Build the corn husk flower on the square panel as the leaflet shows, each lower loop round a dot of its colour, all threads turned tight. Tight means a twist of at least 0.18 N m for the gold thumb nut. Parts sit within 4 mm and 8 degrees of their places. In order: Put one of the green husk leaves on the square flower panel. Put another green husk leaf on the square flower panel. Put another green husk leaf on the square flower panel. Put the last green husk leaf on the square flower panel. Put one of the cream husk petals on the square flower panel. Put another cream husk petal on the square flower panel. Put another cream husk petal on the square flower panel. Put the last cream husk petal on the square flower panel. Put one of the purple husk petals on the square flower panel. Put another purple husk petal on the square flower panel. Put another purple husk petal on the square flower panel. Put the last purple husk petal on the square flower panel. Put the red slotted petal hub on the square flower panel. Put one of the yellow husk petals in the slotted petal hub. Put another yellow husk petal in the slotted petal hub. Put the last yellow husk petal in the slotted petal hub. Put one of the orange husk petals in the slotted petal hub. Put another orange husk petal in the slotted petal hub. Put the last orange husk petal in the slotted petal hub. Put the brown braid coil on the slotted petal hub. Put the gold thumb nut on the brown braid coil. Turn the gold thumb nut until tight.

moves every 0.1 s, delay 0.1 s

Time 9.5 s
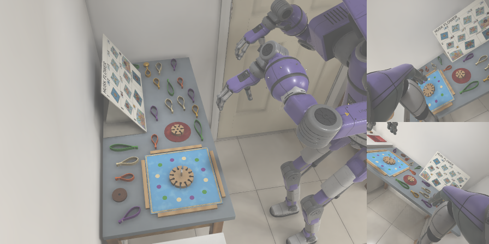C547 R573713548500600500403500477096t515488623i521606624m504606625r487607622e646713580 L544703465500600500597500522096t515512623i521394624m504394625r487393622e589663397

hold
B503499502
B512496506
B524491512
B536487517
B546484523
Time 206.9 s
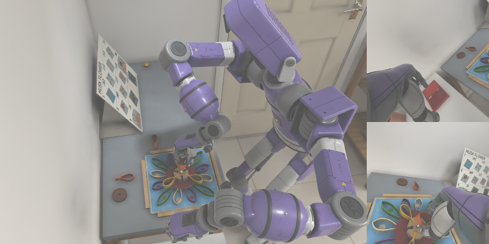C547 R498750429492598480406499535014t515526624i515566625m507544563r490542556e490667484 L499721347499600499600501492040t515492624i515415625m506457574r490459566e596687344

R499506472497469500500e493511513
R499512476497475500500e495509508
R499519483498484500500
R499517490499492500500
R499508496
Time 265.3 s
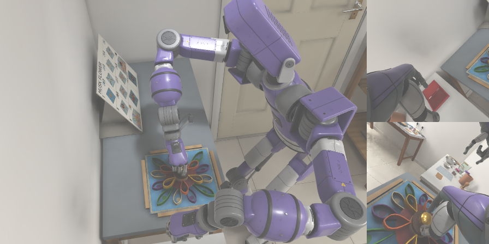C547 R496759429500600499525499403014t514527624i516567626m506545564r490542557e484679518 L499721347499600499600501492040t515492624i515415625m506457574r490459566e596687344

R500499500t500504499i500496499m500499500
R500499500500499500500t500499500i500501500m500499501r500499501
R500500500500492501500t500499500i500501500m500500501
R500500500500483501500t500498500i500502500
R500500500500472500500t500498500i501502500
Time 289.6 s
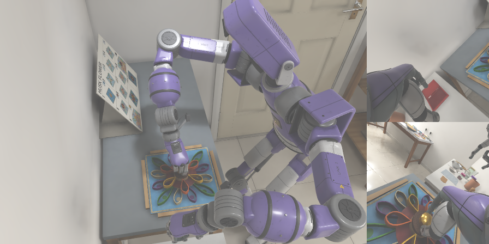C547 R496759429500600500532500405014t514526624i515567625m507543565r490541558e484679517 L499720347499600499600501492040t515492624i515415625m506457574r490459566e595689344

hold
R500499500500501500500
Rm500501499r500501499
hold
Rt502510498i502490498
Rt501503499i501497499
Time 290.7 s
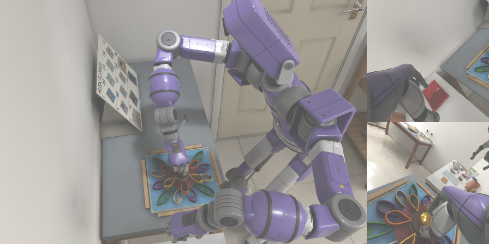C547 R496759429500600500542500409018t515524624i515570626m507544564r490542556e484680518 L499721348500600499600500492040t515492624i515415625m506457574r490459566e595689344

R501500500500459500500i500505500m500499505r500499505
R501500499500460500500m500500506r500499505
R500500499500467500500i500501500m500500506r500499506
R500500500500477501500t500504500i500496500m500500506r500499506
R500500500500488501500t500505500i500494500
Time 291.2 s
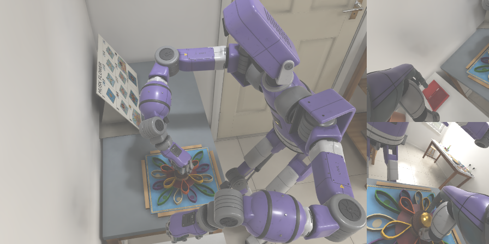C547 R496759429501600499589499455024t515520624i515575626m507544571r490541563e483692507 L499721347500600499600500492040t515492624i515415625m506457574r490459566e595689344

R499500500500496500500i500494500
Rt500504500i500494500
Rt500504500i500496500
Rt500499500i500497499
Rt501504499i501493498m499500499r500500499
Rt501510498i502487497m500500497r500500497
R500500500501502500500t501514497i502484496
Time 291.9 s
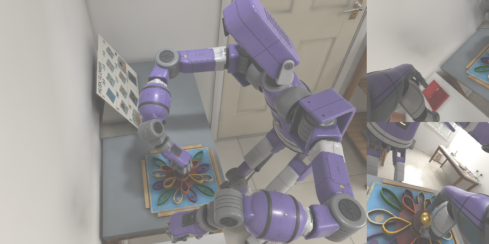C547 R496759429501600499592499462017t515524624i515569626m507543574r490540566e483692505 L499721347500600499600500492040t515492624i515415625m506457574r490459566e595689344

R500500500501509500500m500500497r500500497
R500500501500517501500t501514497i502485496m500500497r500500497
R500500501500528501500m500500497
R499500500500537500500t503514496m500500497r500500497
R499500500499540500500m500500497r500500497e502479524
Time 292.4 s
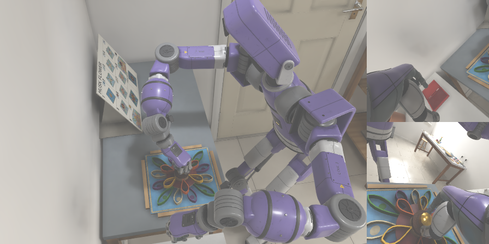C547 R496759429500600501575501434015t513526624i515567625m507543569r490540561e483690510 L499721347500600500600500492040t515492624i515415625m506457574r490459566e595689344

R500501501499540500500
R500500501499533499500m500500497r500501497
R501500500499523499500
R501500500500513500500
Rm500501498r500501499
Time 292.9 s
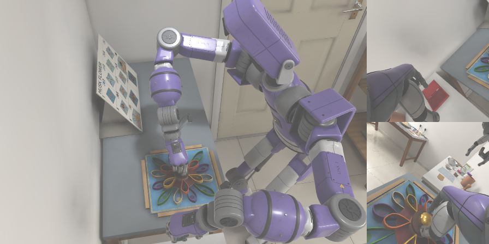C547 R496759429500600499526499404015t514525624i515567625m507543565r490541557e484677517 L499721347500600500600500492040t515492624i515415625m506457574r490459566e595689344

hold
hold
Rt502507499i501493499
R500499500500499500500t500499500i500499500m500499501
R500500500500492500500i500501500r500499500
R500501500500482500500t500499500i500501500
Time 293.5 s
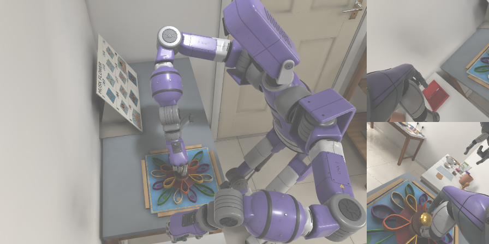C547 R496759429500600500525500403016t514525624i515567626m507544563r490542556e484675517 L499721347500600499600500492040t515492624i515415625m506457574r490459566e595689344

R499501501500472500500t500499500i500502500
R500500500500464500500t500497500i500502500
R500500500500460500500i500505499m500500504r500500504
R500500499500460500500t501497500m500500506r500499505
R500500499500467500500i500503500m500500506r500499506
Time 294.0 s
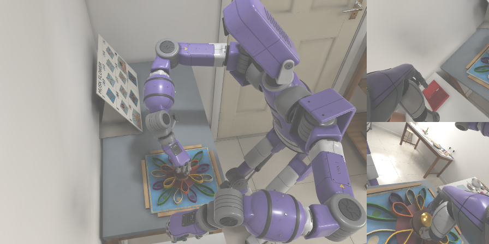C547 R496759429500600500572500431021t514522624i515571626m507543565r490541557e483689513 L499721348500600499600500492040t515492624i515415625m506457574r490459566e595689344

R500500500500476500500t501503500i500497500m499500507r500500507
R500500500500488500500t500505500r500500505
Rt500505500i500495500
Rt500504500i500495500
Rt500503500
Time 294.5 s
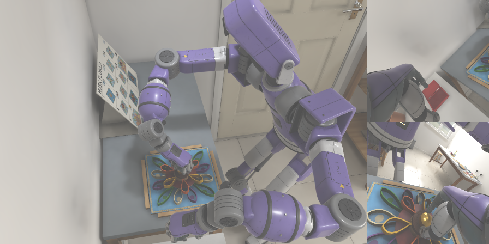C547 R496759429501600499592499461018t515524624i515571625m506543574r490540566e483692505 L499721347500600499600500492040t515492624i515415625m506457574r490459566e595689344

R500500500t500498500i500495500
Rt500502500i500497500
Rt501508498i501492498m500501498r500500498
Rt502514497i502487496m501500497r500500497
Rt501514497i502486496
R500500500500501500500t501514497i502486496m500500497r500500497
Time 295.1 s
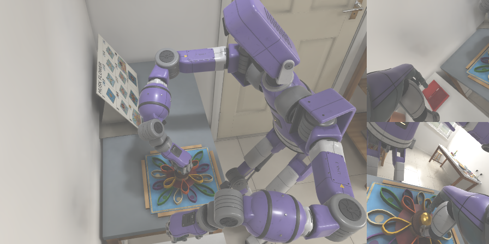C547 R496759429501600500592499461015t515526624i515567625m506544572r490540564e483692505 L499721347500600499600500492040t515492624i515415625m506457574r490459566e595689344

R500500500500508500500m500500497r500500497
R500500500500517500500m500500497
R500500501500528500500m500500497r500500497
R500500501500537500500
R500500500500540500500m500500497r500501497e502476524
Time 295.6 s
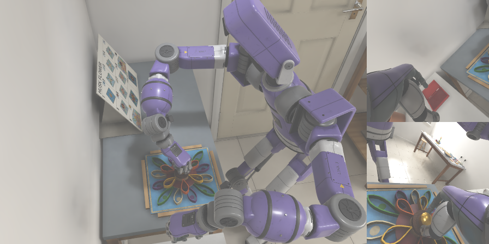C547 R496759429500600500575500434014t514527624i516567625m507543567r490540560e483691511 L499721347500600500600500492040t515492624i515415625m506457574r490459566e595689344

R499500500500539500500
R500500500500533500500t503513496m500500497r500501498
R501500500499523500500
R501500500499512499500
Rt503514497m500501499r500502499
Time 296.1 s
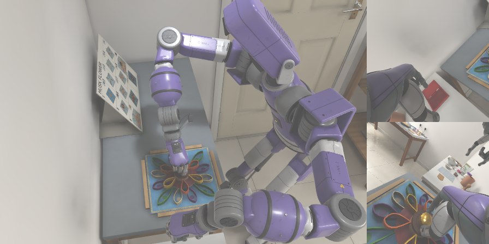C547 R496759429500600499527499404014t514526624i516567625m507543564r490541557e484676517 L499721347500600500600500492040t515492624i515415625m506457574r490459566e595689344

hold
hold
R500499500t501507499i500493499r500499500
R500499500501499501500t500500499i500499500m500499500
R500500500500492501500t500499500i500501500
R500500500500483500500t500498500i501501500
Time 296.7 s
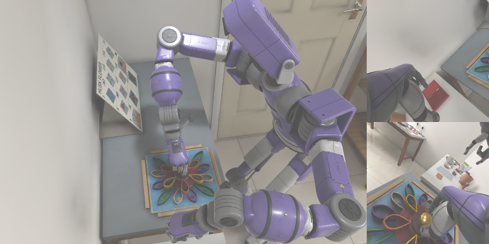C547 R496759429500600500526500403015t514526624i515568626m507544563r490542556e485675516 L499721348500600499600500492040t515492624i515415625m506457574r490459566e595689344

R499501500500472500500t500498500i500502500
R500501500500463500500t500498500i500503500
R501500500500459500500t500497500i500504500
R500499500500460500500
R500500500500467500500m500500505r500499504
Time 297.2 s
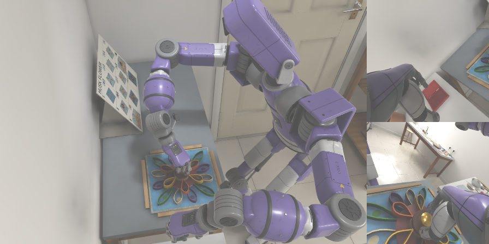C547 R496759429500600500566500425019t514523624i515571625m507543563r490542556e483689513 L499721348500600499600500492040t515492624i515415625m506457574r490459566e595689344

R500500499500476500500t501503500i500497500m500500511r500498510
R500500499500488500500t501505500i500495500
Ri499495500
Rt500504500i499495500
Rt500499500i500494500
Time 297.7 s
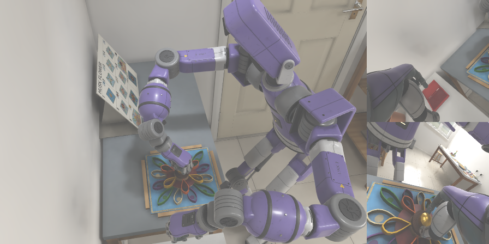C547 R496759429501600499592499461017t515524624i515569626m507543573r490540565e483692505 L499721347500600499600500492040t515492624i515415625m506457574r490459566e595689344

Rt500501500i500496499
Rt501507499i502492498m500500499r500500499
Rt501514497i502488496m500500497r500500497
R499501501500501500500t501515496i502487496
R499500501500508500500t501515496i502485496m500500497r500500497
R500500501501517500500m500500497r500500497
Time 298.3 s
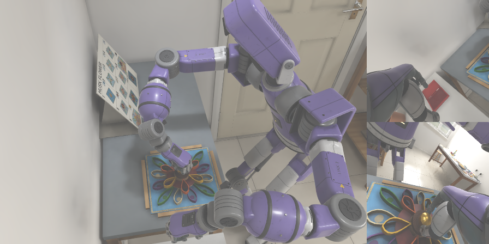C547 R496759429500600499591499459014t515526624i515567625m507543571r490540563e483692505 L499721347500600499600500492040t515492624i515415625m506457574r490459566e595689344

R500500500500528500500m500500497
R500500500500537500500t503514497m500500497r500500497
R500500500500541500500e502476525
R500500500500540500500t504514497m500500497r500501497
R500500500499533500500
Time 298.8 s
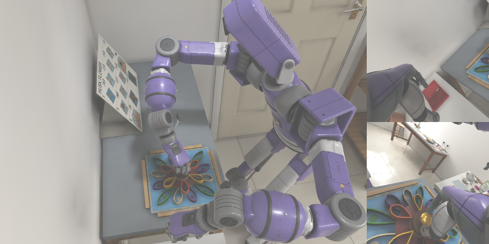C547 R496759429500600500552500415014t514526624i516567625m507544567r490540559e483686515 L499720348500600500600500492040t515492624i515415625m506457574r490459566e595689344

R500500501499524500500m500500497r500501498
R501500501500512500500
R501500500500504500500m500501498r500501499
hold
R500500500
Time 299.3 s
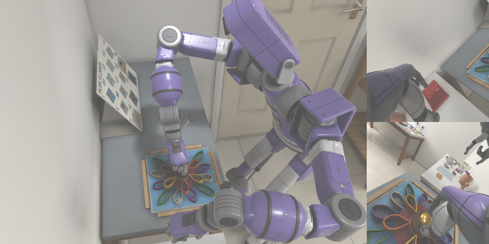C547 R496759429500600500525500403014t514526624i516566625m507544564r490541557e485674516 L499721347500600500600500492040t515492624i515415625m506457574r490459566e595688344

Rt503511497i501489497r500501500
Rt501504499i500496499r499500500
R500500500500499500500t500499500i500501500r500499500
R500500500500492500500t500499500i500501500r500499500
R500500500500483500500t500498500i500502500
R500501501500472500500t500498500i500502500
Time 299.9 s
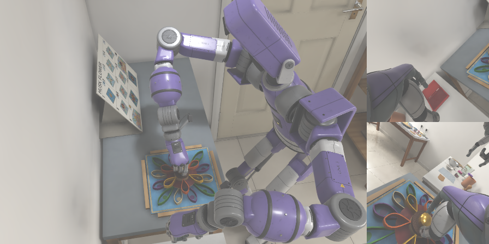C547 R496759429500600500530500405017t514524624i515568626m507545563r490542556e484676517 L499721347500600499600500492040t515492624i515415625m506457574r490459566e595688344

R500501500500463500500t500495500i501506500m500499502r500500502
R500500500500459500500t500496500i500505500m500499506r500499505
R500500499500460500500m500498507r500499505
R500500500500467500500i499501500m500499507r500499506
R500500500500477500500t501504500i500496500m499500506r500500506
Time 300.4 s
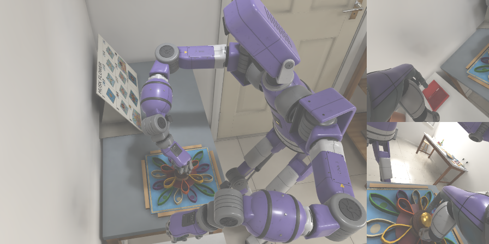C547 R496759429500600499585499447024t514519624i515574626m507543569r490540561e483690510 L499721347500600499600500492040t515492624i515415625m506457574r490459566e595688344

R500500500501487500500t501506500i500494500
Ri500494500r500500502
Rt500504500i500494500m500501501
Rt500499500i500494500
Rt500502500i500496499
Rt501508498i501491497m500500498r500500498
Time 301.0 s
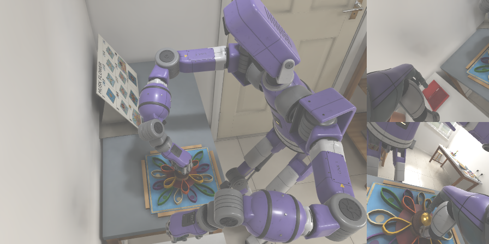C547 R496759429501600500592500461017t515524624i515568626m506543574r490540566e483692504 L499721348500600499600500492040t515492624i515415625m506457574r490459566e595688344

R499500500t501513497i501488496m500500497r500500497
R499500500500501500500t501508498i501492498m500500497
R500500500500508500500t501505499i501494499m500500497r500500497
R500500500500518500500m500500497r500500497
R500500500500529500500t501506499m500500497
R500500500499536500500t501507499m500500497r500500497
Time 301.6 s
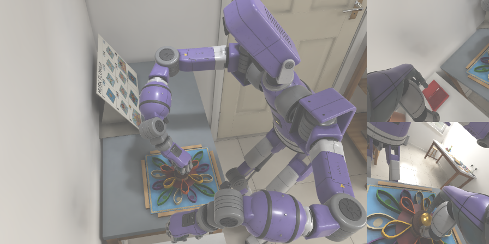C547 R496759429500600500586500449016t515525624i516568625m506544570r490540562e483691508 L499721347500600500600500492040t515492624i515415625m506457574r490459566e595688344

R500500501499540500500i500492498m500500497
R500500501500540500500t501509498i500491498m500500497r500501498e503467517
R500500500500533500500t502510498i501489497m500500497r500501498
R500499500499523500500t502511498i502487497
R500499500499512500500t502512497i502486496m500501498r500501498
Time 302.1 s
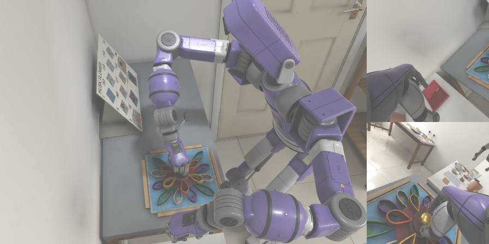C547 R496759429500600500535500406015t515526624i515568625m506544565r490541558e484678517 L499721347500600500600500492040t515492624i515415625m506457574r490459566e595688344

Rt502513496
Rr500501499
Rt501513497r500501499
Rt501510498i502490498
Rt500503499i500497499
R500499500501499500500t500499500i500501500r500499501
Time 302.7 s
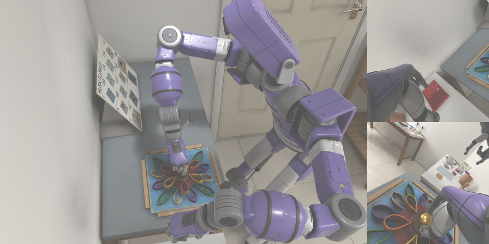C547 R496759429500600499525499403016t515525624i515567625m506545563r490543556e485674516 L499721347500600499600500492040t515492624i515415625m506457574r490459566e595688344

R500499500501492500500t500499500i500501500
R500500500500483500500t500498500i500502500
R499501500500472500500t500498500i500502500
R499501500500463500500t500496500i500504500
R500500500500459500500t500498500i500504500m500499503r500499502
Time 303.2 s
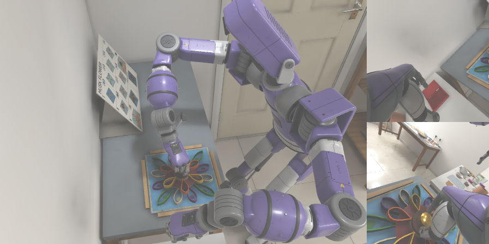C547 R496759429500600500554500416020t515523624i515570625m506545563r490542557e484683517 L499721348500600499600500492040t515492624i515415625m506457574r490459566e595688344

R500500500500460500500t500498500m500500506r500499505
R500500500500467500500m500500506r500499505
R500500500500477500500t500503500i500497500m500500508r500499507
R500500500500488500500t500505500i500495500m500499506
Ri500495500r500500504
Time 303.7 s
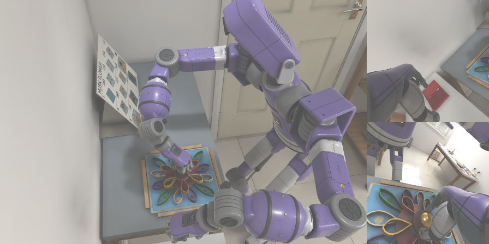C547 R496759429500600499592499460021t515522624i515572625m506544572r490540564e483691506 L499721347500600499600500492040t515492624i515415625m506457574r490459566e595688344

Rt500503500i500495500
Rt500503500i500495500
Ri500499500
Rt500501500i500496499
Rt500507499i501491498m500500498r500500498
Rt501512497i502486496m500500497r500500497
Rt501513497i502485496m500500497
R500500500500501500500t501514497i502484496m500500497r500500497
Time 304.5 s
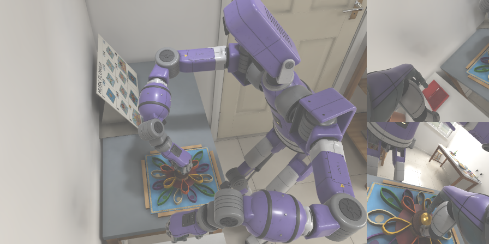C547 R496759429500600500592500461014t515526624i515567625m506543572r490540565e483692505 L499721347500600499600500492040t515492624i515415625m506457574r490459566e595688344

R500500500500508500500i502485496m500500497r500500497
R500500500500517500500m500500497
R499500500500528500500m500500497r500500497
R499501500500537500500
R500501500500541500500t502514496m500500497r500501497
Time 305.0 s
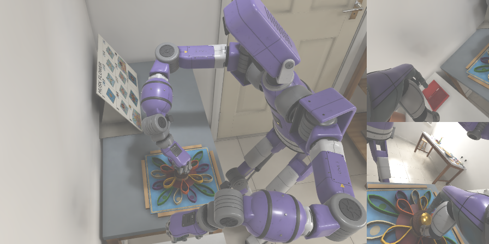C547 R496759429500600500580500440014t514526624i515566625m507543568r490540560e483690510 L499721347500600500600500492040t515492624i515415625m506457574r490459566e595688344

R500500500500539500500
R500500500499531500500e503469506
R500500501499523500500m500501498r500501498
R501500501500513499500
hold
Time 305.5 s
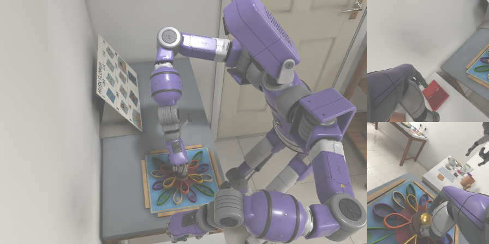C547 R496759429500600500527500404014t514526624i515567625m507544564r490542557e484676517 L499721347500600500600500492040t515492624i515415625m506457574r490459566e595688344

R500500500
hold
Rt502511497i501489497r500501500
Rt501504499i501496499
R500500500500499501500t500499500i500501500r500499500
R500500500500492501500t500499500i500501500r500499500
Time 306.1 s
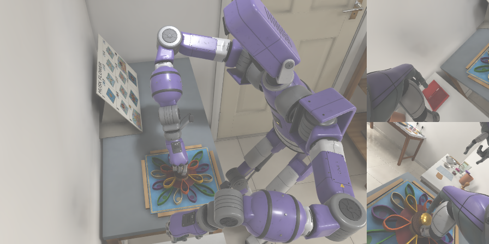C547 R496759429500600500525500403015t514526624i515567625m507544563r490543556e485675516 L499721347500600499600500492040t515492624i515415625m506457574r490459566e595688344

R499500500500482500500t500498500i500502500
R499501500500471500500t500498500i500502500
R500501500500463500500t500495500i500506500m500500502r500500502
R500500500500460500500m500499506r500499505
R500499499500461500500t501497500m500500506r500498507
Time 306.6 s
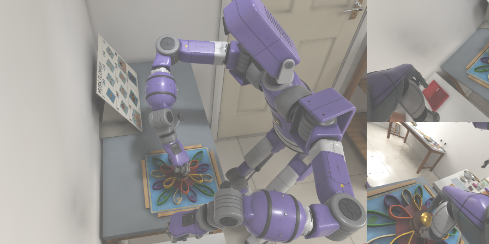C547 R496759429500600500561500421020t514523624i515571626m507544564r490542556e483686515 L499721348500600499600500492040t515492624i515415625m506457574r490459566e595688344

R500500499500468499500i500501500m500500506r500498506
R500500500500477500500t501504500i500496500m500500506r500499506
R500500500500488500500t500505500i500494500
Ri500494500
Rt500504500i500494500
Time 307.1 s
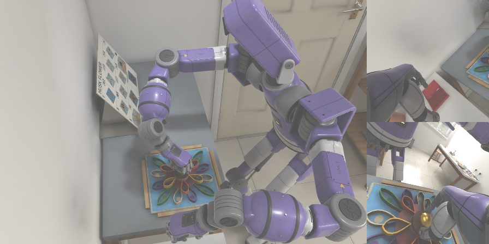C547 R496759429501600499592499461020t515523624i515571626m507543573r490540566e483692505 L499721347500600499600500492040t515492624i515415625m506457574r490459566e595688344

R500500500500500501500t500499500i500494500
Rt500501500i500496499
Rt500507499i501491498m500500498r500501498
Rt501514497i502487496m500500497r500500497
R499500500500501500500t501515497i502486496
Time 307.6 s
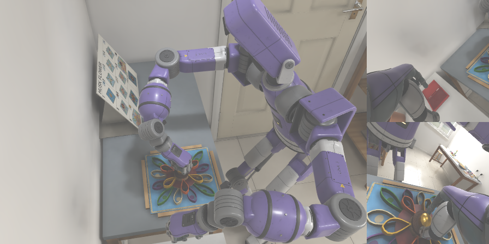C547 R496759429500600499592500461017t515524624i515567626m507544574r490540566e483692505 L499721347500600499600500492040t515492624i515415625m506457574r490459566e595688344

R499500500500508500500t501515497i502485496m500500497r500500497
R500500501500518500500m500500497r500500497
R500500501500528500500m500500497
R500500500500536500500t503515496m500500497r500500497
R500500500500540500500e502477524
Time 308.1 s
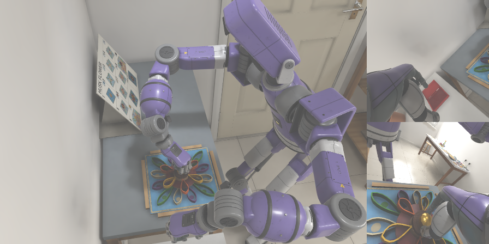C547 R496759429500600500580500440015t513526624i515567625m507544569r490540561e483690511 L499721347500600500600500492040t515492624i515415625m506457574r490459566e595688344

R500500500500540500500m500500497r500501497
R500500500499533499500
R501500501499523499500m500500497r500501498
R501500501500512500500
hold
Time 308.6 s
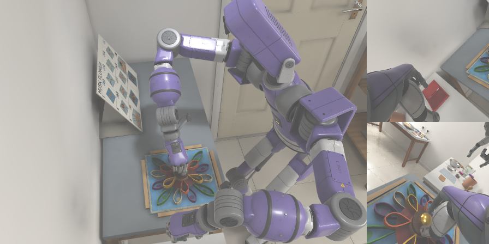C547 R496759429500600500529500404015t514526624i515567626m507544565r490541558e484677517 L499721347500600500600500492040t515492624i515415625m506457574r490459566e595688344

R500500500m500501499r500501499
hold
Rt503511498i502488497
Rt501504499i501496499
R500499500500499500500t500499500i500501500m500499501r500499501
R500500500500492500500t500499500i500501500
R499501500500483500500t500498500i500502500
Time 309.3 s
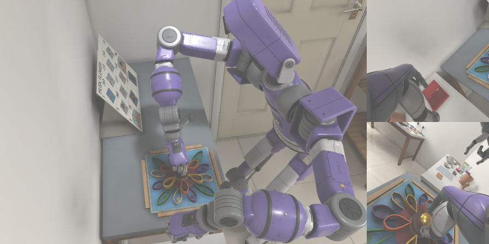C547 R496759429500600500526500403017t513525624i515568626m507545563r490542556e484675516 L499721347500600499600500492040t515492624i515415625m506457574r490459566e595688344

R499501500500472500500t500498500i500502500
R500500500500464500500t500495500i500506500m500500501r500500501
R500500500500459500500t501497500m500500505r500499505
R500500499500460500500i500503500m499500506r500499506
R500500499500468500500m499500506r500499506
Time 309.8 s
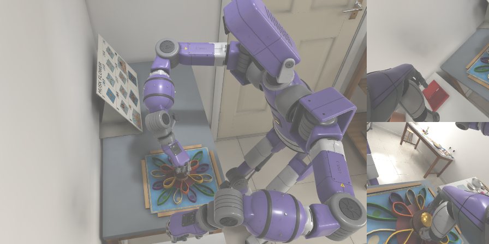C547 R496759429500600500572500431024t514520624i515574626m507544566r490541559e483689513 L499721348500600499600500492040t515492624i515415625m506457574r490459566e595688344

R500500500500476500500t501504500i500495500m499500506r500500505
R500500500500488500500t500505500i500493500
Rm500500503
Rt500504500i500493499
Rt500504500i500493499
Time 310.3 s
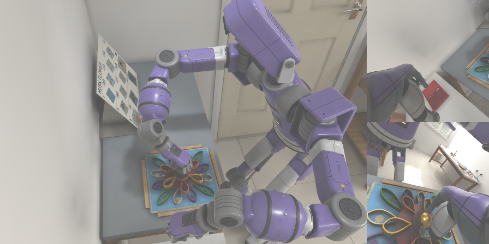C547 R496759429501600499592499461018t515524624i515570626m506543574r490540566e483692505 L499721347500600499600500492040t515492624i515415625m506457574r490459566e595688344

Rt501500500i500497499
Rt501505498i501492498m500500499r500500499
Rt501511497i502487497m500500497r500500497
R500500500500501500500t501514496i502485496
R500500500500508500500m500500497r500500497
R499500501500517500500t501514497m500500497r500500497
R499500501500529500500m500500497
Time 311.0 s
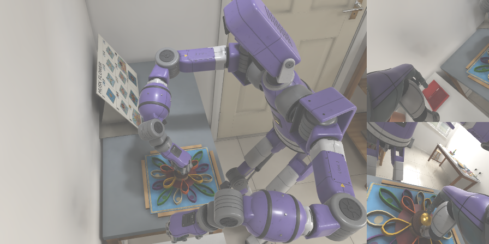C547 R496759429500600500590500457014t515526624i515566625m506543571r490540563e483692506 L499721347500600499600500492040t515492624i515415625m506457574r490459566e595688344

R500500501500537500500m500500497r500500497
R500500501500540500500e502477524
R500500500500539500500t502513497m500500497r500501497
R500500500499533500500
R500499501499524500500m500500497r500501498
